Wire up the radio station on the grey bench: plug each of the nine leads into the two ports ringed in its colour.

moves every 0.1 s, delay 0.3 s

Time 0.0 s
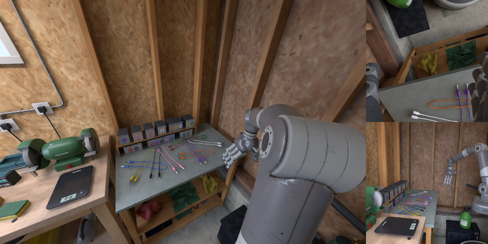C530 R578633373499600500401499490152t500408676i530590678m500590678r470590678e543533286

hold
Ri500503499r500503499
Ri500513494r500513494
Ri500520490r500520490
Ri500528482r500528482
Ri500522485r500522485
Ri500515489r500515489
Ri500508494r500508494
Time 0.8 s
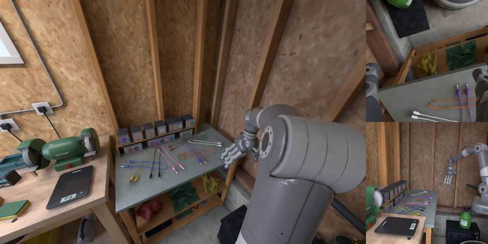C530 R578633373499600500401499490152t500408676i530601674m500590678r470601674e543533286

hold
Rt500501500m500499500
R491498500500498500500t500509500m500491500
R477495499501495501500t500512500m500488500
R463491498501492501500t500511500m500489500
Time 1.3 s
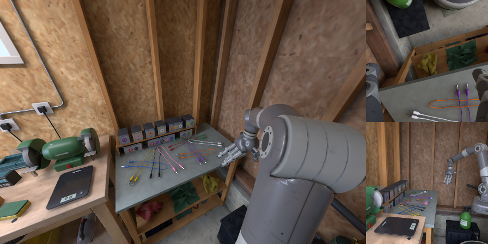C530 R578633373499600500401499490152t500407676i530624658m500590678r470624658e543533286

R453488498501490501500t500509499m500490499
R449487499501490501500t500508499m500489499
R447488498501489502500t500507500m500489500
R448488498501489502500t500507500m500488500
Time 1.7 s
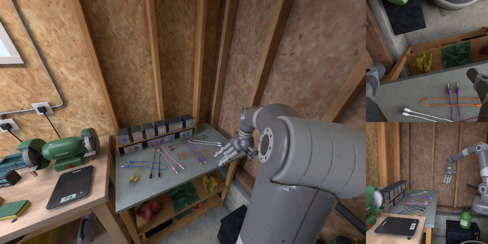C530 R571631373498600501401499484140t500417677i530624658m500580679r470624658e540532282

R448488498501489502500t500507500m500488500
R448488499501489502500t500508500m500488500
R449487499501490503500t500508500m500488500
R455489499501491503500t500508499m500488499
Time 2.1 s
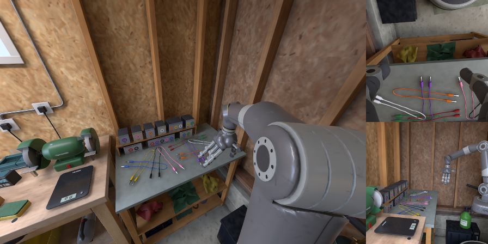C530 R548626372497600502405498468119t500425676i530624658m500567678r470624658e534530276

R465492499501492502500t500509500m500488495
R479495499500495501500t500509500m500488489
R492498499t500510500m500486483
Rt500510500m500489487
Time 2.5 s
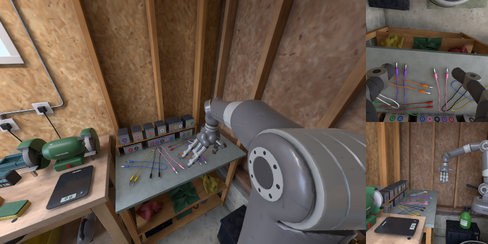C530 R525620371494600503412496453097t500433676i530624658m500553678r470624658e531530272

Rt500510499m500490492
Rt500511493m500490498
Rt500512488m500487499 B500500501
Rt500512484 B500500509
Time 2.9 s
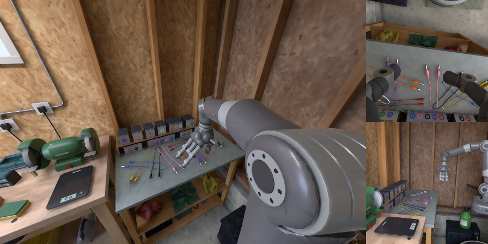C530 R517618371492600503415495448066t500445676i530624658m500534662r470624658e530530272

Rt500513487m500495500 B500500525
R498500500t500510492m500497500 B500500542
Rt500507497 B500500554
Rt500505500 B500500561
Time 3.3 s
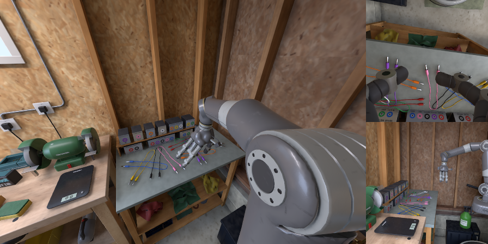C530 R517619371492600503415495448043t500457668i530624658m500523660r470624658e530530272

Rt500505501 B500500564
Rt500508500 B500500561
Rt500506500 B500500553
Rt500506500 B500500541
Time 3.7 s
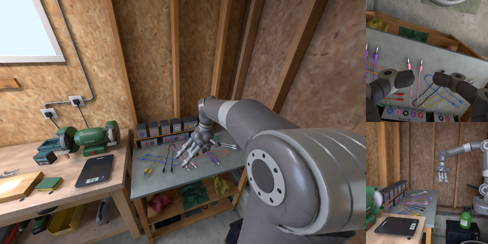C530 R517619371492600503415495448026t500469657i530624658m500519660r470624658e530530272

Rt500499500 B500500525
Rt500504497i500499500m500492496r500499500 B502500509
R502500500t500500499i500501499m500499500r500501499 B511500500
Rt500506497i500499500m500491496r500499500 B525500498
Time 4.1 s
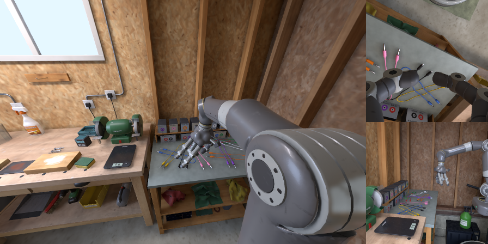C530 R517619371492600503415495448019t500476658i530624658m500519660r470624658e531530272

Rt500502501i500505496m500504502r500505496 B539500499
B549500500
Ri500505496r500505496 B554500500
Ri500504496r500504496 B554500500
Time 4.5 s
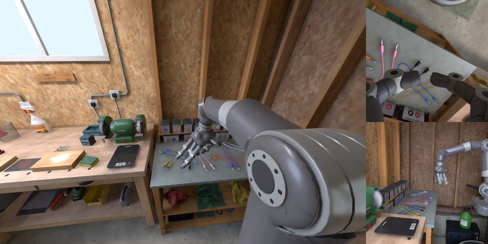C530 R517618371492600504415495448014t500478657i530621661m500515658r470621661e530530273

Ri500502498r500502498 B548500500
B537500500
B523500500
B509500499
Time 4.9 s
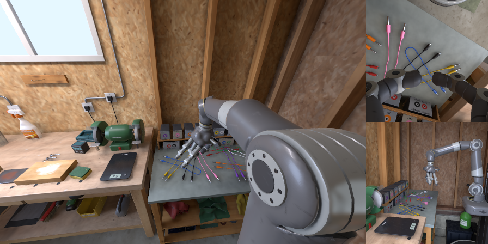C530 R517619371492600503415495448015t500479658i530624658m500518660r470624658e531530272

B501500491
B499500477
R501500501 B499500462
B500500450
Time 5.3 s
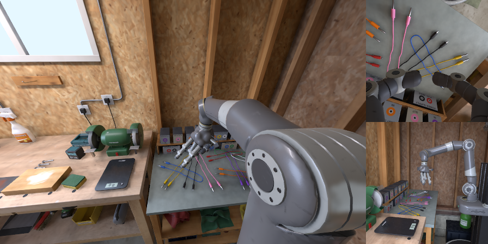C530 R517619371492600503415495448016t500479658i530625657m500518660r470625657e531530272

B500500440
R501500500 B500500433
B500500431
B500500432
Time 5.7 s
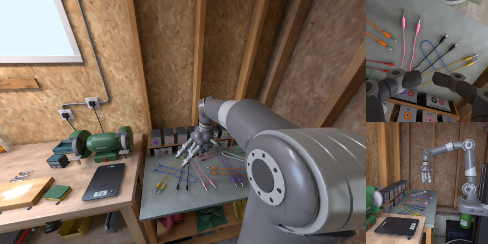C530 R517619371492600503415495448016t500479658i530625657m500518660r470625657e531530272

B500500436
B500500444
B500500454
B500500467
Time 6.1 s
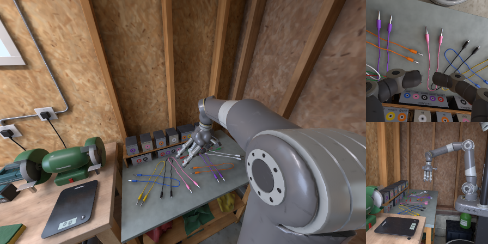C530 R518619371492600503415495448016t500479658i530625657m500518660r470625657e531530272

B500500482
hold
R498499500
hold
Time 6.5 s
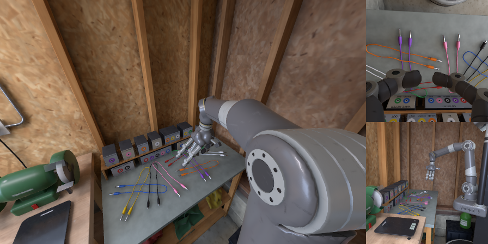C530 R518619371492600503415495448016t500479658i530625657m500518660r470625657e530530272

R500500500
hold
hold
R493508508501499501500
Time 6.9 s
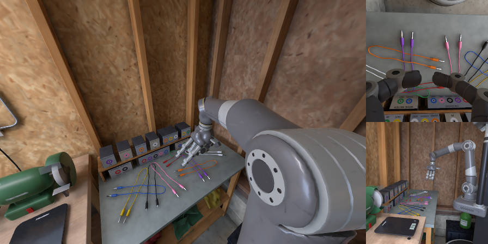C530 R517618371492600503415495448016t500479658i530625657m500518660r470625657e531530272

R486518518501499502500
R480526526502499503500
R477529530503498503500
R475530531503498503500
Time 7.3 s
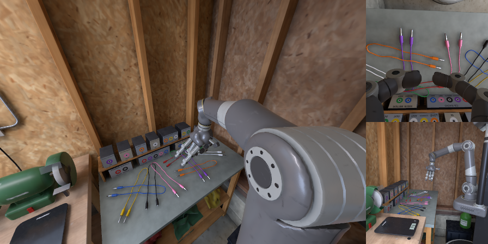C530 R515621374491600504415495447016t500479658i530625657m500518660r470625657e531530274

R475531532503498504500
R475532532503498504500
R475531532504498504500
R474532532504498504500
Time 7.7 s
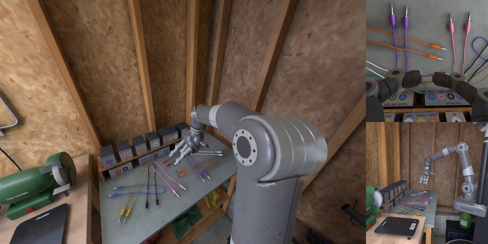C530 R506632385488599506417493445016t500479658i530625657m500518660r470625657e532533289

R475532532504498504500
R475531532504498504500
R475531532503498504500
R474531532503498504500
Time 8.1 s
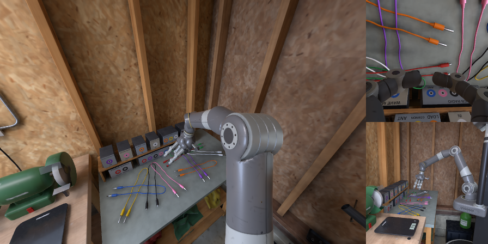C530 R495646400482598509419490443016t500479658i530625657m500518660r470625657e532540306

R475532533504499504500
R475531532504499504500
R477529530503498504500
R481523524503498503500
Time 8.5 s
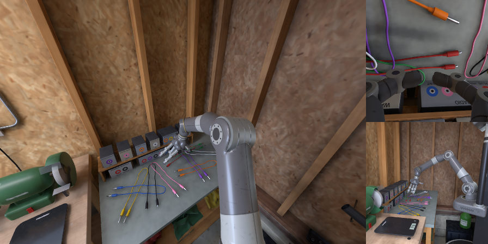C530 R483662416476596512421488440016t500479658i530625657m500518660r470625657e530551322

R487516517503499502500
R493508509
R498503503501500501500
hold
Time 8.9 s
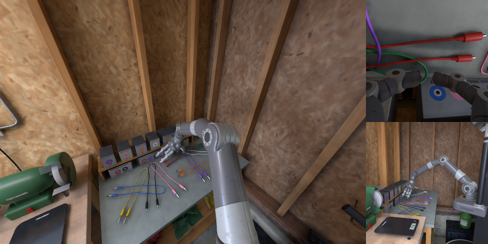C530 R473674428471595515423486438016t500479658i530625657m500518660r470625657e527564334

hold
hold
R498506501
R496513501
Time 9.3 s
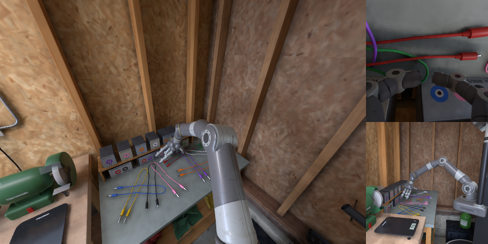C530 R472675429470594516423486437016t500479658i530625657m500518660r470625657e527567337

R496515502
R496513501
R498507500
hold
